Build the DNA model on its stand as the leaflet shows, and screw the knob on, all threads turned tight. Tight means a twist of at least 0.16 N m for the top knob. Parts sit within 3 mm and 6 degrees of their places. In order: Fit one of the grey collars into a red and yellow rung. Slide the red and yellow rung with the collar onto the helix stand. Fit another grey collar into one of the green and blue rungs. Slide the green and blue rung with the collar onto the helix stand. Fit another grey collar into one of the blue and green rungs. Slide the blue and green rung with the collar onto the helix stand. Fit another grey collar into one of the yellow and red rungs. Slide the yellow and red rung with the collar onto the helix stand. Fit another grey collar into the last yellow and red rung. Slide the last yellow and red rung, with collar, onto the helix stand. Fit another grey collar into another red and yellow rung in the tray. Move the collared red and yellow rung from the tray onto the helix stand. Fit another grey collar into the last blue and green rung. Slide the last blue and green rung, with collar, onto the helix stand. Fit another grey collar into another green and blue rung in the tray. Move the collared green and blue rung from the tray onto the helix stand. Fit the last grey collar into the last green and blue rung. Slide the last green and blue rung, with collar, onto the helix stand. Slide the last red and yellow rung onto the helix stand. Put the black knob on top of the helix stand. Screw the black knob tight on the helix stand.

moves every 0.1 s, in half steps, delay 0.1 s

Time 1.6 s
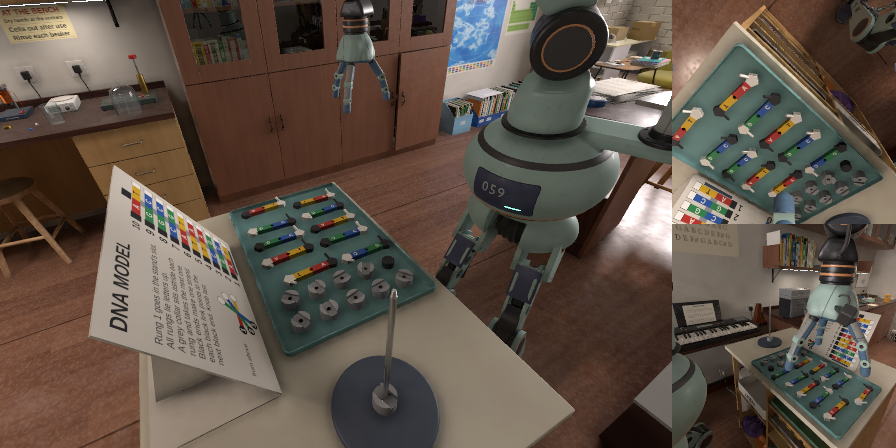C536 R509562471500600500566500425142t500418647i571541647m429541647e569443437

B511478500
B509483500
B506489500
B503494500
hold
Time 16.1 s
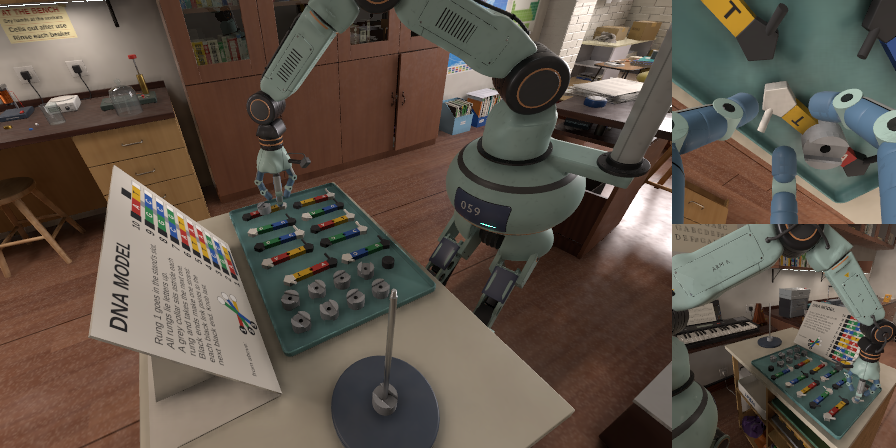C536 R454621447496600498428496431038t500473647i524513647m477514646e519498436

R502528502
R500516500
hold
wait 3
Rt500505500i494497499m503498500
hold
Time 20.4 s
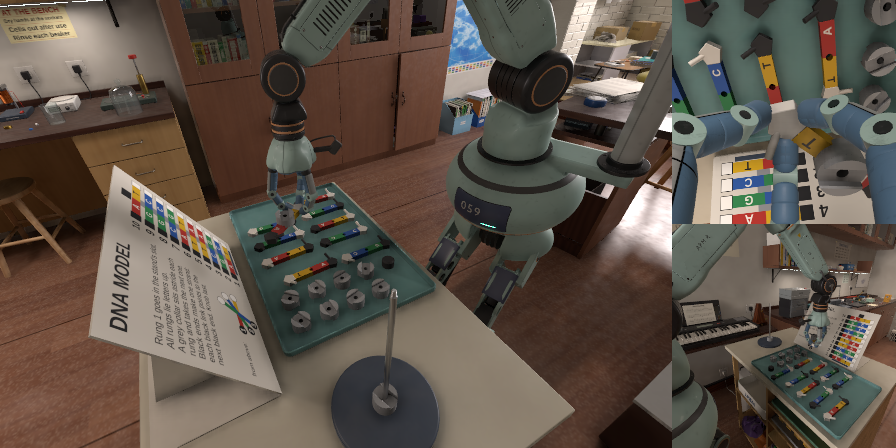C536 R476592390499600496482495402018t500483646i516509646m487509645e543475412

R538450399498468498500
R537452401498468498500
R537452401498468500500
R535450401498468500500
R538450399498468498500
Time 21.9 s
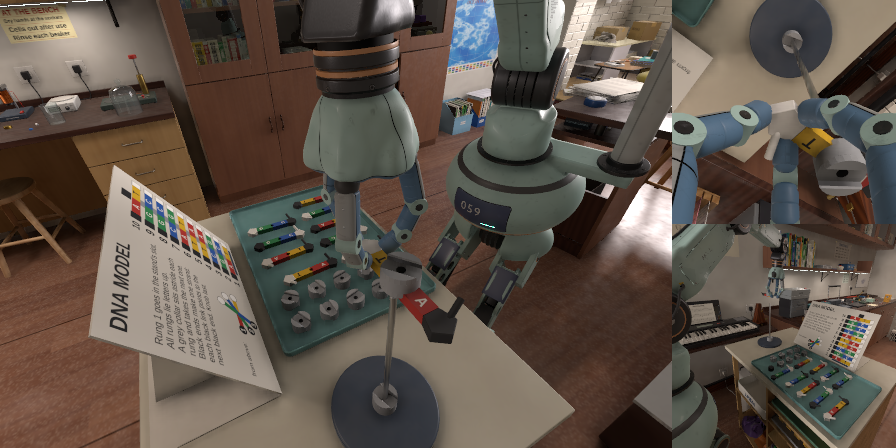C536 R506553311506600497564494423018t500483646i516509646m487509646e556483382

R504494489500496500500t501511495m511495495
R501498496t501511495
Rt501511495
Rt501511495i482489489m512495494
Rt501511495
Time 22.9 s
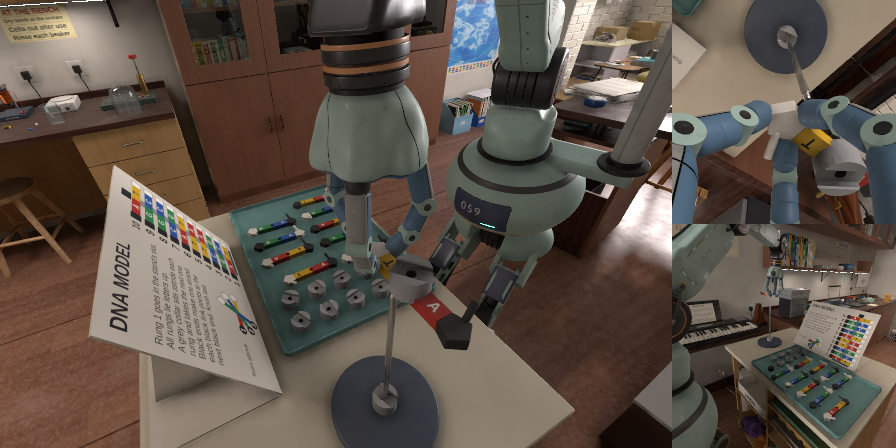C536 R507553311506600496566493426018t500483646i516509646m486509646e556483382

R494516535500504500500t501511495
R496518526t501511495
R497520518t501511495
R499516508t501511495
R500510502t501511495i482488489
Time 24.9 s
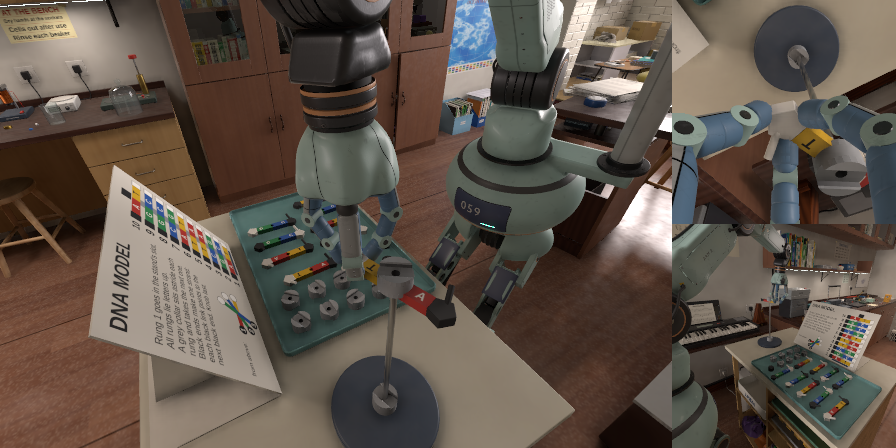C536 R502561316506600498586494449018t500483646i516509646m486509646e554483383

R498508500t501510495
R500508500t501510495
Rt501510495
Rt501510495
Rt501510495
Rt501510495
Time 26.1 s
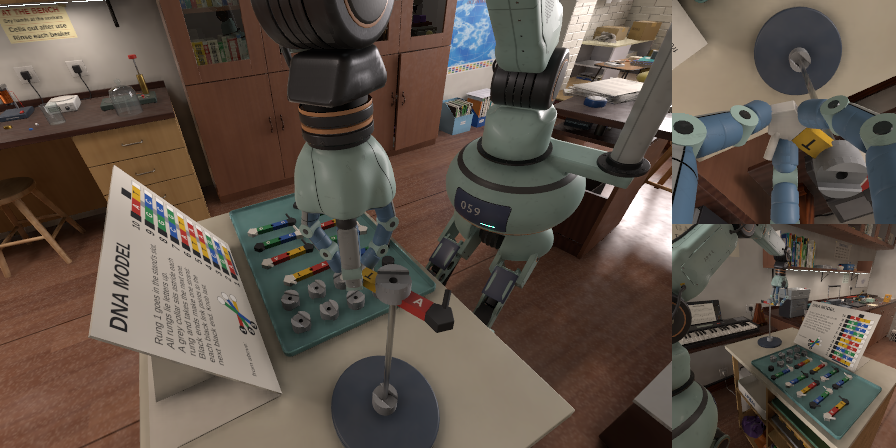C536 R502564316506600498587494450018t500483646i516509646m486509646e553484383

R497502495t501510495
R500502498t501510495
R504500503t501510496
R502498500t501510496
R499500496t501510496
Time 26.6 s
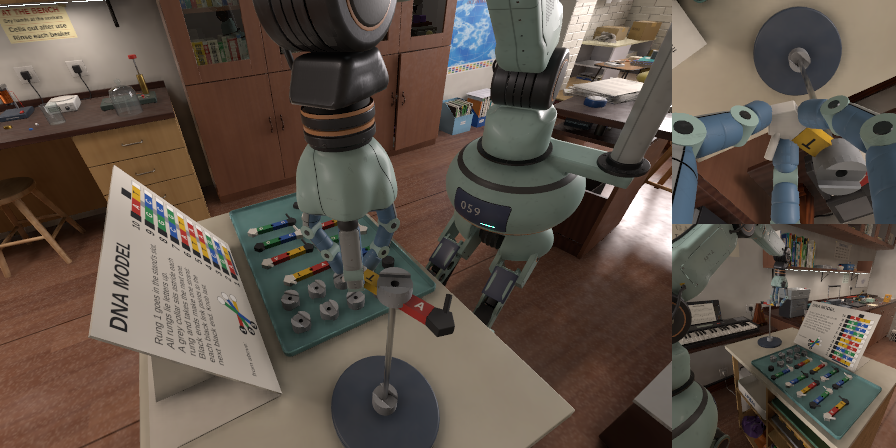C536 R502565316506600498587494450018t500483646i516509646m486509646e553484383

R498504498t501510495
Rt501511495
R502500502t501511495
Rt501510495
Rt501510495
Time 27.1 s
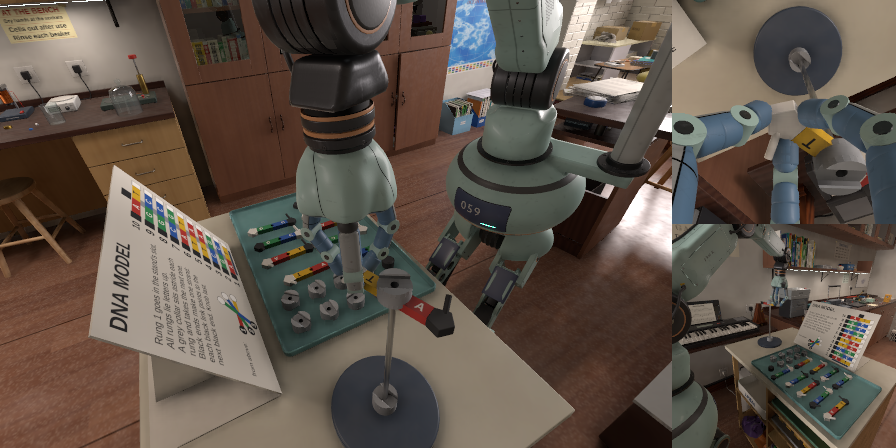C536 R502565315506600498587494450018t500483646i516509646m486509646e553484383

Rt501510495
Rt501510495
R500504500t501510495
R500508500t501510495
R500510500t501510496
R500512500t501510496
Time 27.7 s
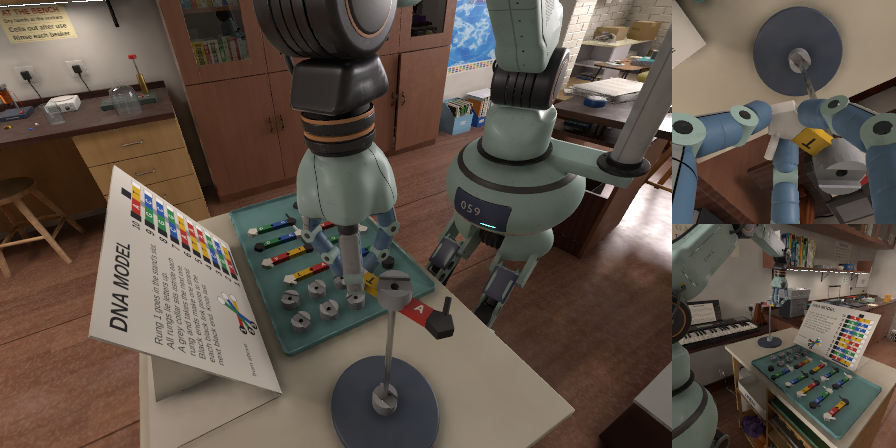C536 R502566315506600498587494450018t500483646i516509646m486509646e553484382

R500514500t501510496
R500514500t501510495
R500510500t501510495
R500508500t501510495
Rt501510495
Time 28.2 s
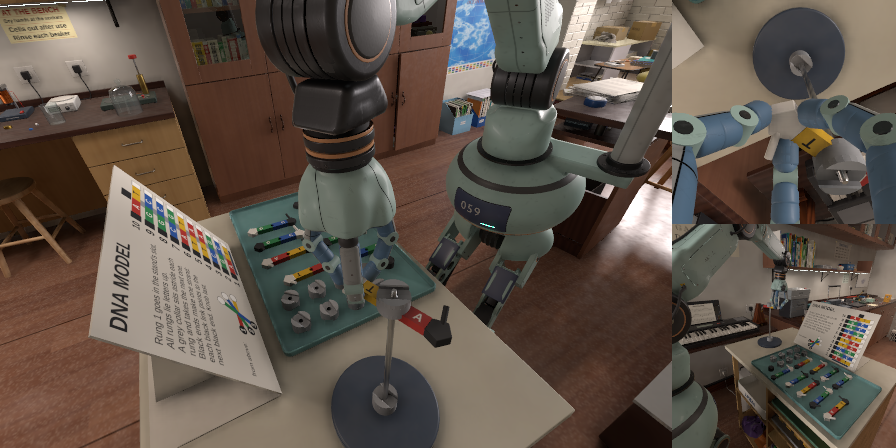C536 R502569315506600498587494450018t500483646i516509646m486509646e553485382

Rt501510495
Rt501510495
Rt501510495
R500500500t501510495
R500510500t501510496
R500522500t501510496i481488488
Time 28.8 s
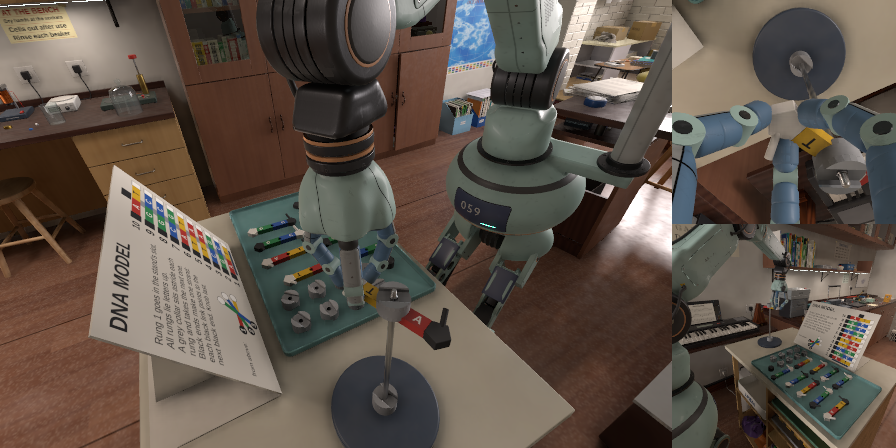C536 R502570315506600498587494450018t500483646i516509646m486509646e553485382

R500540500t501510496
R500554500t501510495
R500560500500502500500t501510495
R500558500t501510495
R500546500t501510495
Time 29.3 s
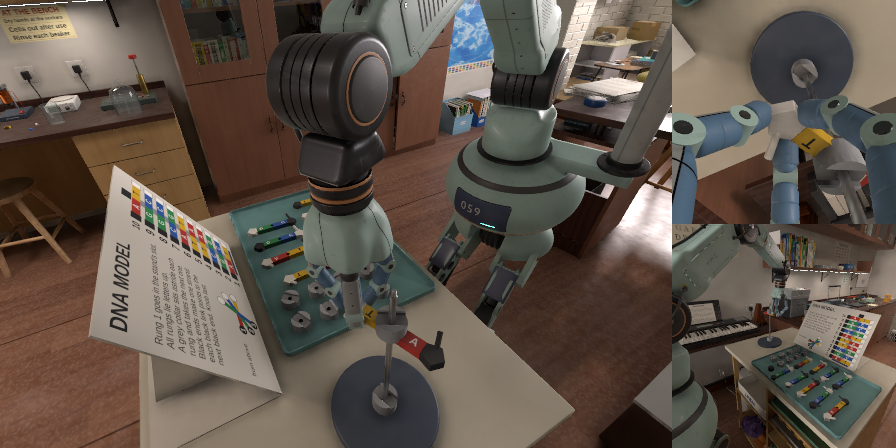C536 R502581315506600498586494450018t500483646i516509646m486509646e551489380

R500528500t501510495
R500514500t501510496m512497494
Rt501510496
hold
Rt501510495
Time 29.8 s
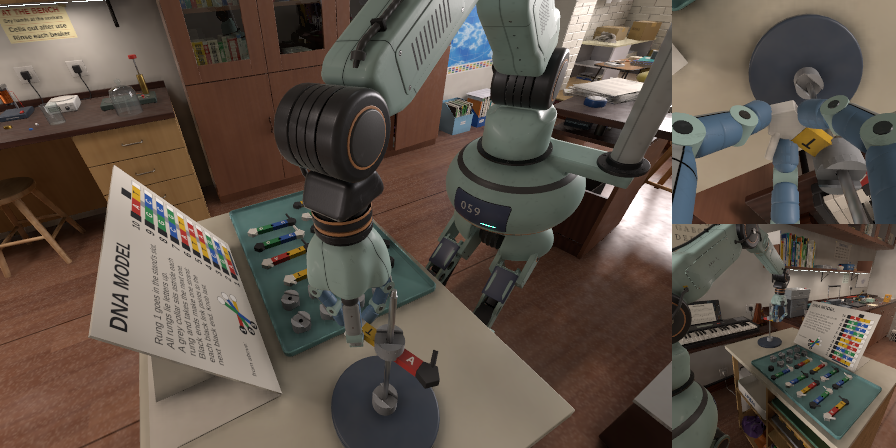C536 R502589316506600498586494450018t500483646i516509646m487509646e550491379

R500502500t501510495
R500514500t501510495
R500530500t501510495
R500552500t501510495
R500572500t501510496
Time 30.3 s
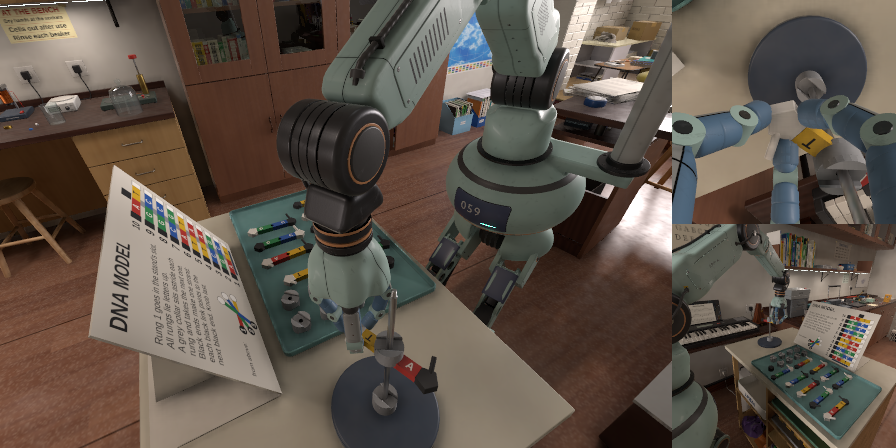C536 R502593316506600498586494450018t500483646i516509646m487509646e549492378

R498582500t501510496
R498580498t501510496
R500570498t501510495
R500556500t501510495
R500536500t501510495
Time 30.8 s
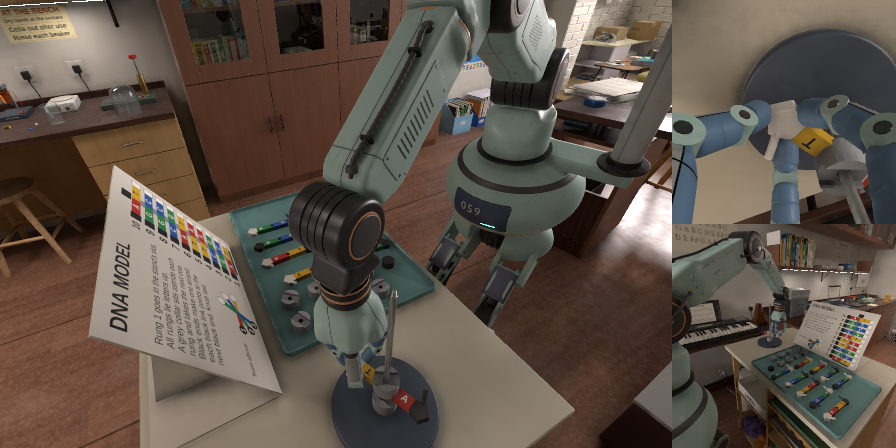C536 R502613316506600498586494450018t500483646i516509646m487509646e545502373

R500522500t501510496
R500512500t501510496
R500506500t501510496m511497495
R500504500t501511495
Rt501511495
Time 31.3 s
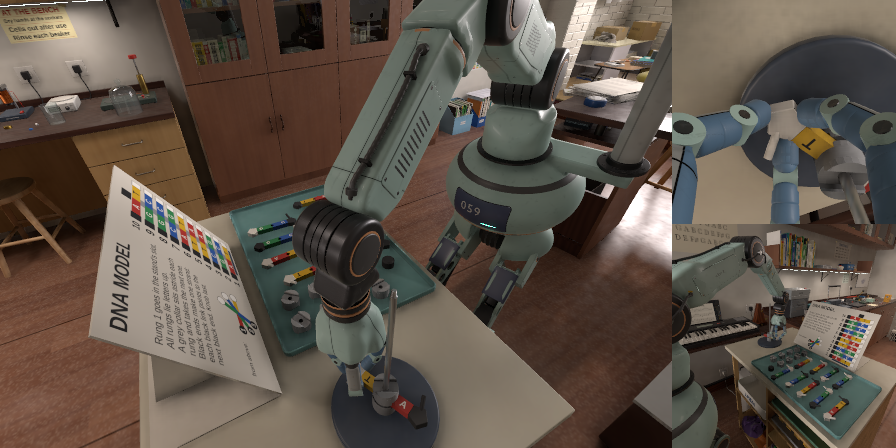C536 R502618316506600498586494450018t500482646i516508646m487509645e544506372

Rt501511495
Rt501511495
Rt501508497i485492492m508498497
Rt500503499i495497498m503499499
R500500498t500499500i501500500m499501500
R500498498t500497500i503501500m497502500
R500496500t500495500i504502500m496503500
R500486500t500488500i510507500m488507501
R498474500t500490500m490505501
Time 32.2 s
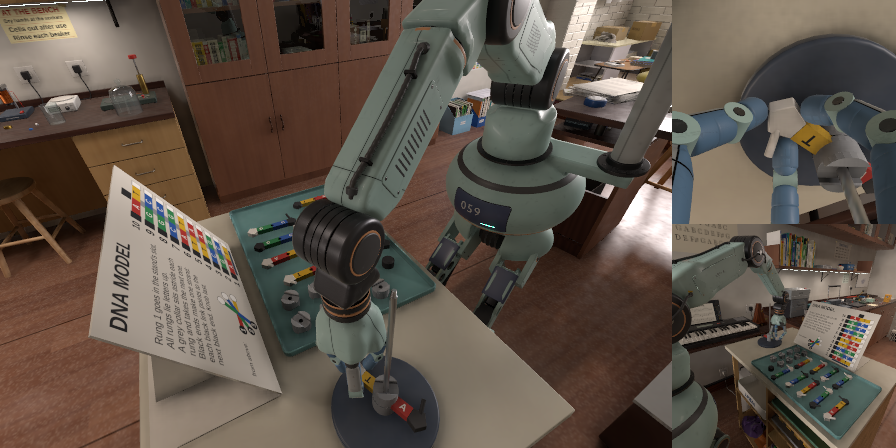C536 R502618316506600498586494450027t500478647i520510646m484511646e544505372

R497454504i505504501
R495436507i501501500
R489430518500508500500m498500500
R486438532500518500500m499500500
R492462547500536500500
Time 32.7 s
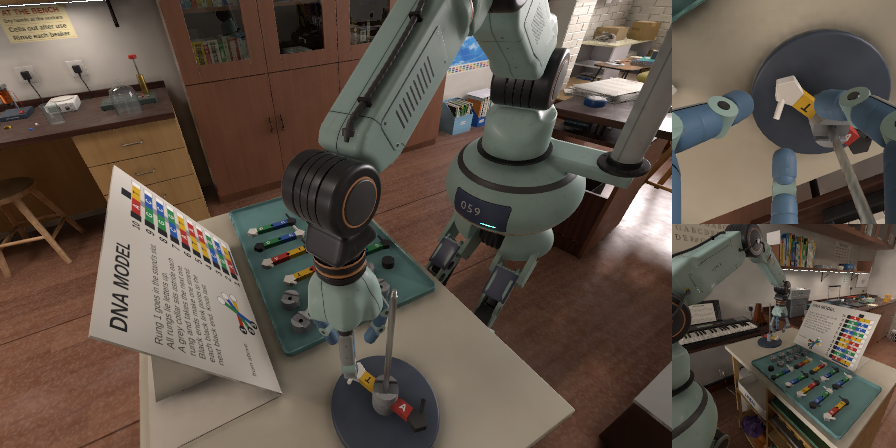C536 R501605317506600497585494448045t500469647i527515647m474515647e546497376

R500484559502556500500
R513498567504574501500
R527506570504586501500
R532510571504590503500
R533512569504592501500
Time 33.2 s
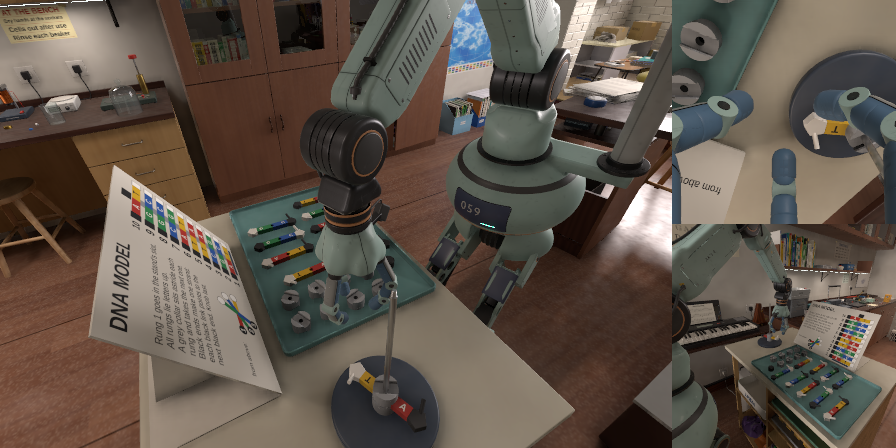C536 R503600335502600496535496406045t500469647i527515646m474515647e550484386

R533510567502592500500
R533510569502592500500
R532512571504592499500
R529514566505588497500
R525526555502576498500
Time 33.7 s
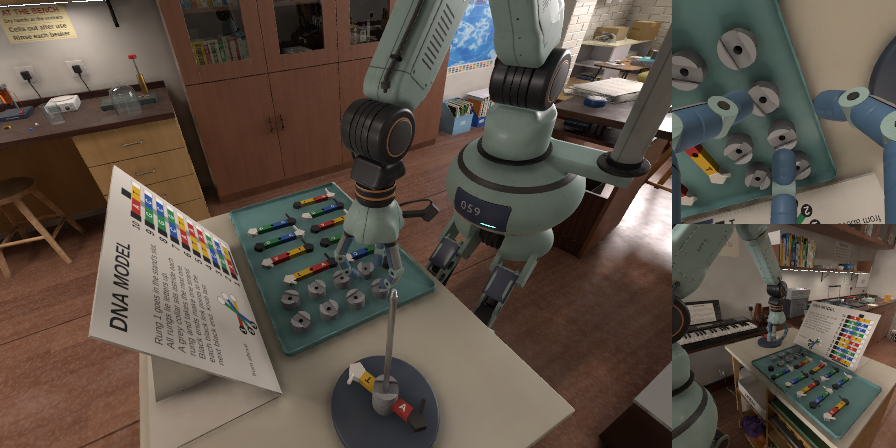C536 R512603354499600498451498413045t500469647i527515646m474515647e555475394

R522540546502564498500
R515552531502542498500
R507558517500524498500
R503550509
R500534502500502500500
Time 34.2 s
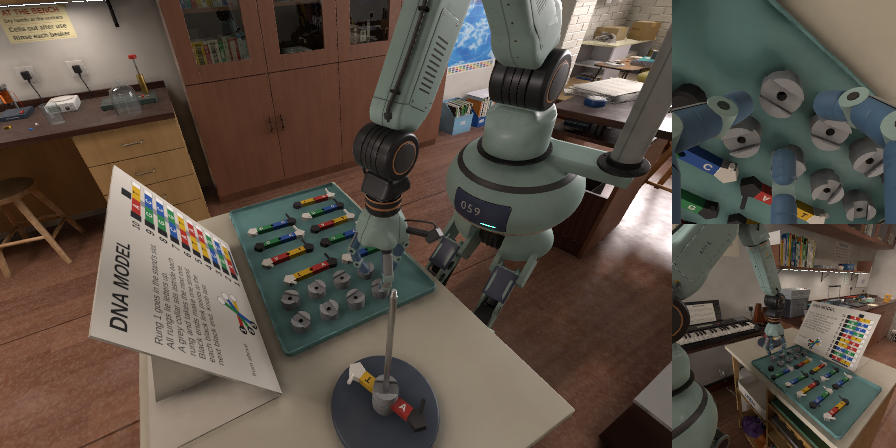C536 R516616364501600500418500442045t500469647i527515646m474515647e552477394

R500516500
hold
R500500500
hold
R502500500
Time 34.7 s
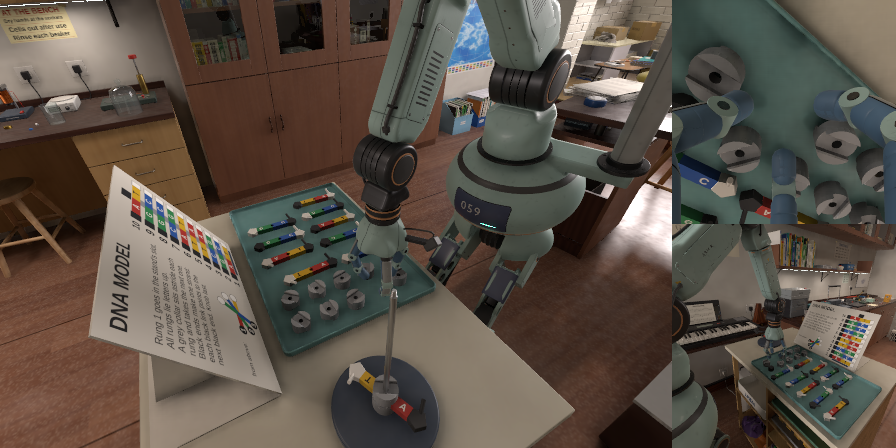C536 R516619364500600500418500442045t500469647i527515646m474515647e549480392

R509498506500504500500
R520498514500510500500
R532498524500516500500
R539498531500520500500
R538498529500520500500
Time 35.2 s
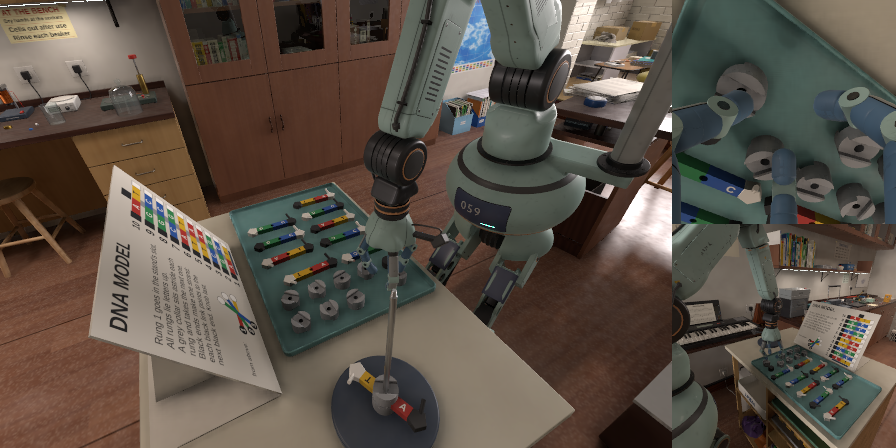C536 R521619367500600500415500448045t500469647i527515646m474515647e551478393

R531500522500516500500
R518500513
R507500505502502500500
hold
hold
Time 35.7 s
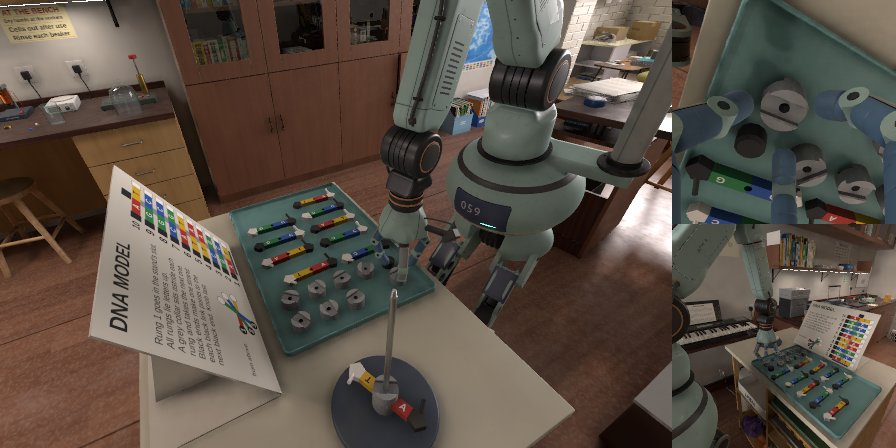C536 R527618372500600500409500458045t500469647i527515646m474515647e554475395

R500510500
R500522500
R498526498
R500522500
R502514500
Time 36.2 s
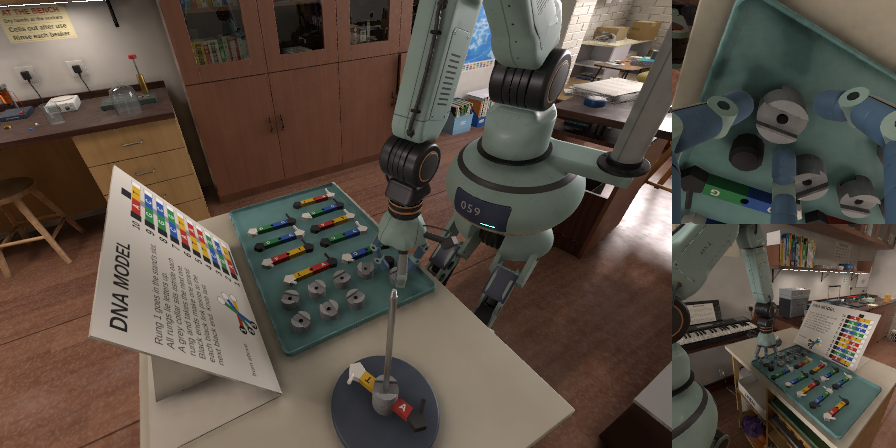C536 R527622372500600500409500458045t500469647i527515646m474515647e552478393

R500504500
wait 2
Rt500505500i496498500m504498500
hold
Rt500505500i496498500m504498500
Rt500505500i496498500m504497500
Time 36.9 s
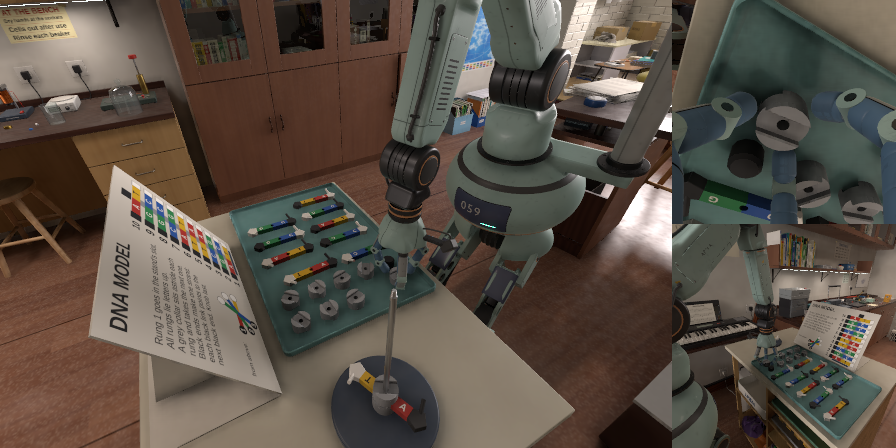C536 R527624372500600500409500458039t500473647i524514646m476514647e551479392

Rt500505500i496498500m504497500
Rt500505500i496498500m504497500
Rt500502499i499499499m502499499
Rt500505497i494497497m506496497
R500498500
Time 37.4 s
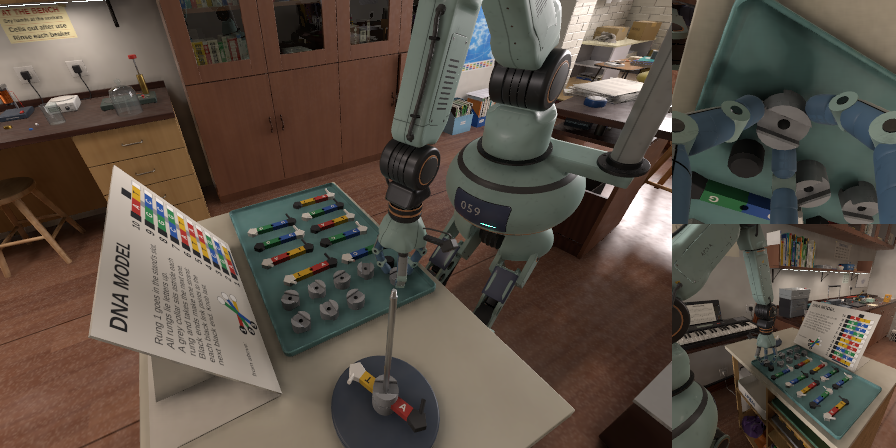C536 R527624372500600500409500458032t500476647i521512647m479512647e551479392

R500490500t500505498i495497498
R497480506t500504499i496497499m505497498
R490472512498496500500t500503499i497498499m504498498
R479472527500488498500
R466476545500480498500
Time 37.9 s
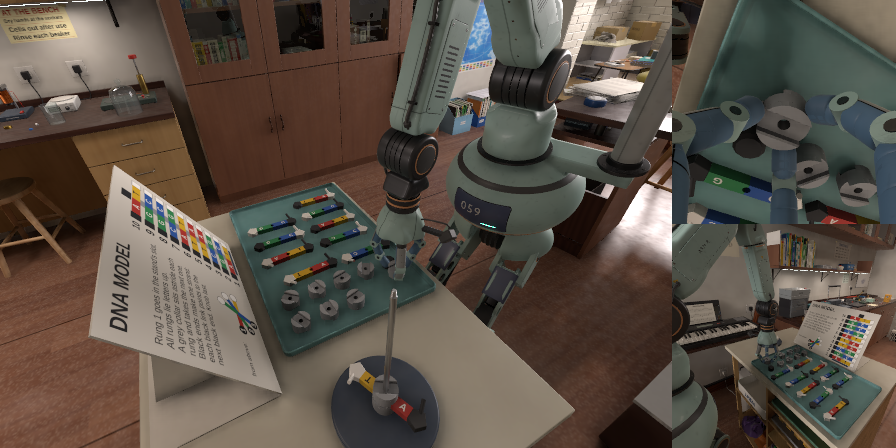C536 R526619374500600500410500456031t500477647i521512646m479512646e552476395

R453484561500474500500
R445492574500470500500
R439498581500466500500t500504499i496497499
R437502583502464500500i495497498m505497498
R439502581502466502500
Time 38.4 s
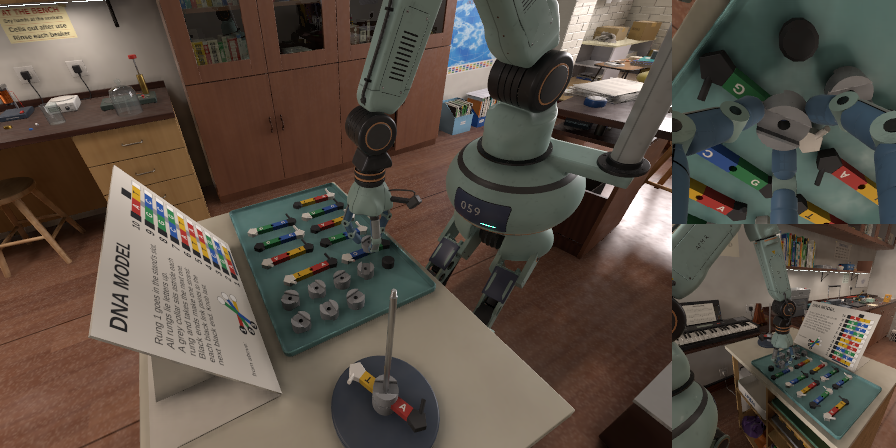C536 R513616390501600499423500436031t500477646i521512646m479512646e548474405

R444504576502468502500
R453508563502472500500t500505498
R466512543502480500500
R479512527502488500500
R490510512t500504499
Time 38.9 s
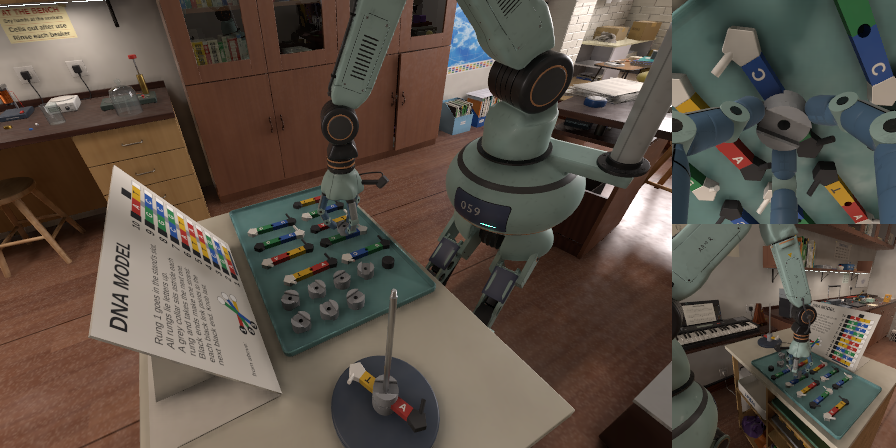C536 R499618409501600500444500417031t500477647i521512646m479512646e540477414

R497508504t500503499i497498499m504497499
R500504500500500502500
hold
hold
hold
R503504496
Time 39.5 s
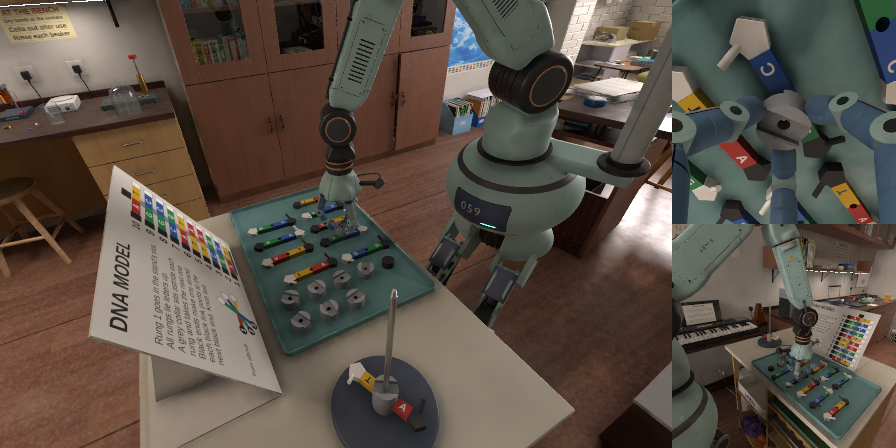C536 R498620410500600500445500416031t500477647i521512646m479512647e538479414

R505508495500498500500
R505510497
R502512498
R500510498
R500506500
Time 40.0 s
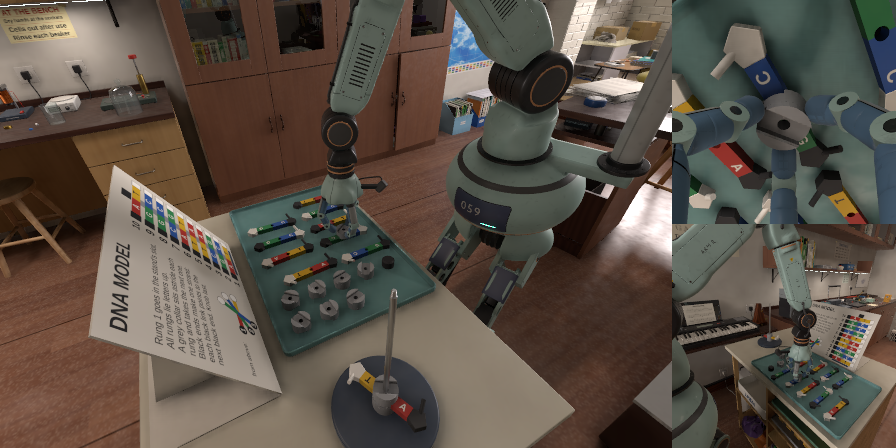C536 R499622409500600500446500416031t500477647i521512646m479512647e537480414

hold
hold
hold
R500502500t500502499i498499499m502499499
Rt500499500i499500500m501500500
Rt500498500i502501500m498501500
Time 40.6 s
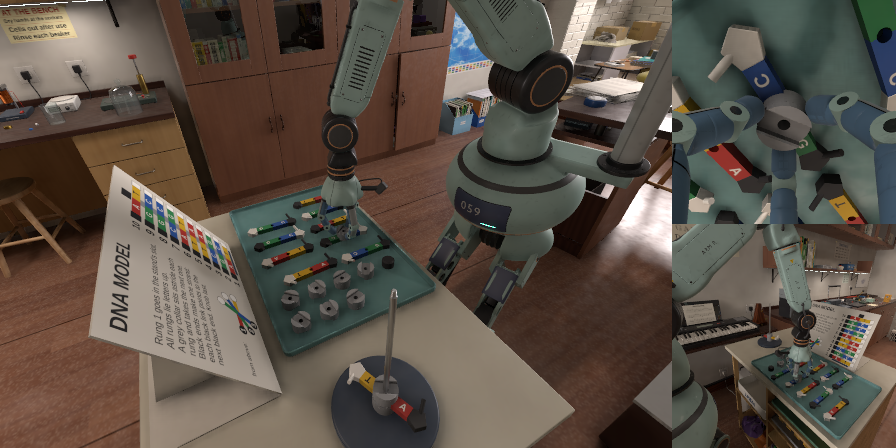C536 R499622409500600500446500416031t500477647i521512646m479512647e537480413

Rt500497500i503502500m497502500
hold
Rt500498500i501500500m498501500
R500496500
R500490500t500499500
R504482501
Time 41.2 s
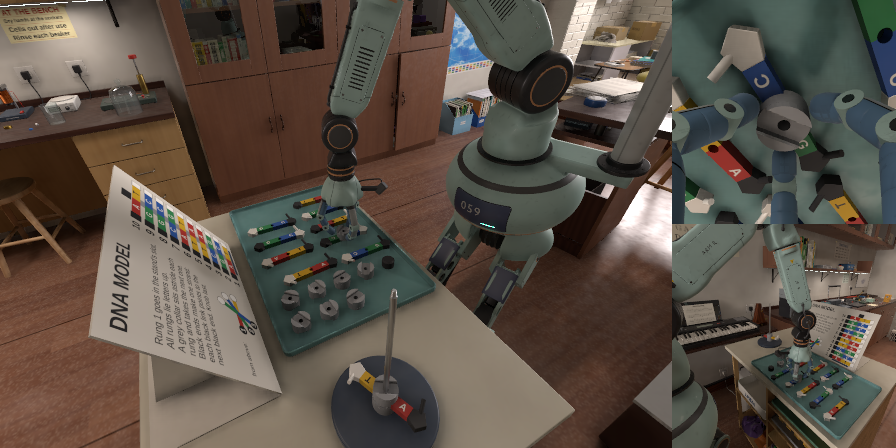C536 R499622409500600500446500416038t500473647i524514646m476514647e537480413

R508474503500504500500
R517474509500510502500
R532482516497518504500
R541494521497522504500
R541502521497522504500
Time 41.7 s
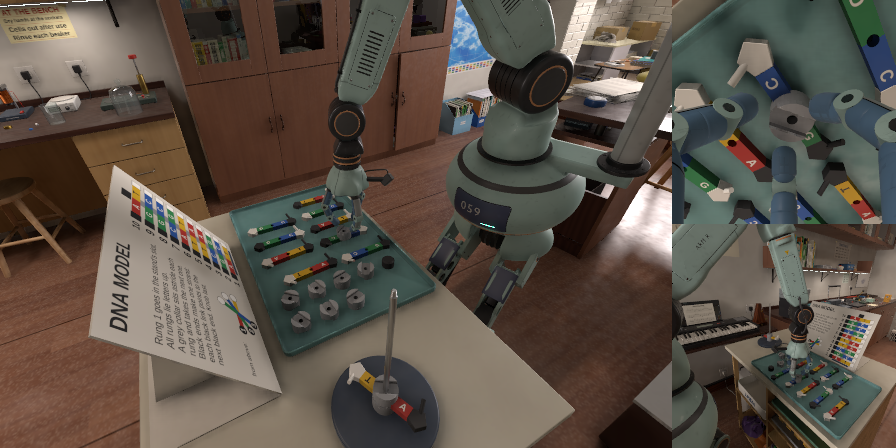C536 R503617411498600499440498420039t500472647i524513646m476514647e542475415

R534508516498518502500
R521508510500510500500
R509508506500504500500
R504504503
hold
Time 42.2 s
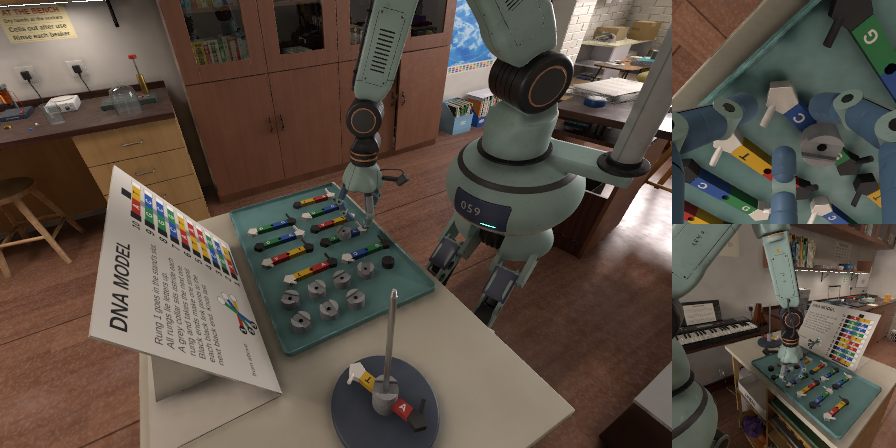C536 R510618415496600498430496429039t500472647i524513646m476514647e544473417

hold
R500508500t500503499i497499499m503498499
R500516500t500505498i494497498m506496498
R500524500t500502499i498499499m502498499
R500530500t500503500i496498499m504497499
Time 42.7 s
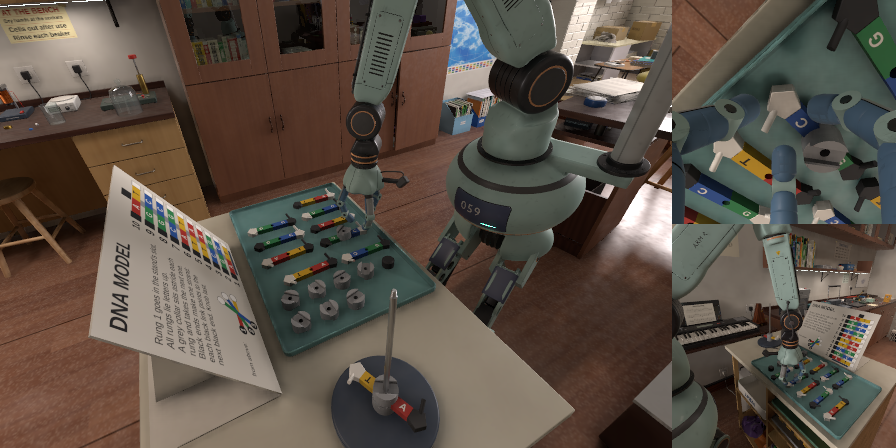C536 R511620415496600498430496429034t500475646i521512646m478513646e542474416

R500526500t500499501i500500501m500500501
R500518500t500502499i497498499m504498499
R500510500t500498501i503501501m498502501
hold
Rt500498501
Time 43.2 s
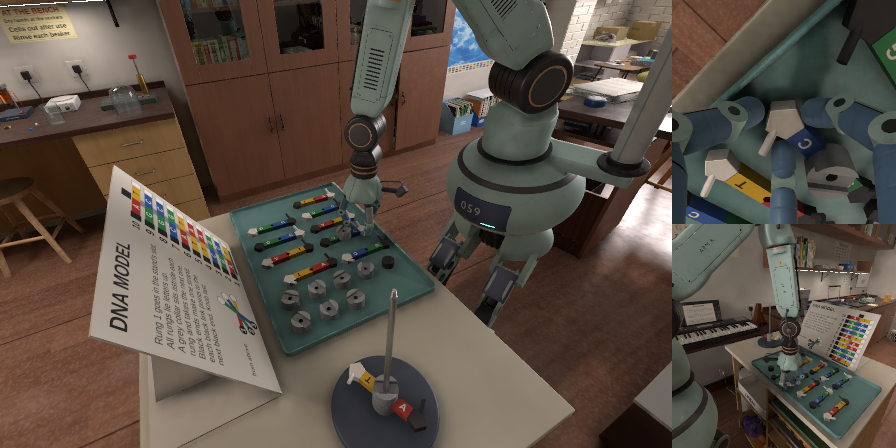C536 R511626415497600498430496429028t500477645i519511645m481510645e538479415

Ri501501501
Rt500504500i497499500m503498500
Ri496498500
Rt500504500i496498500m504498500
Rt500504500i497498500m504498500
Rt500504500i496498500m504498500
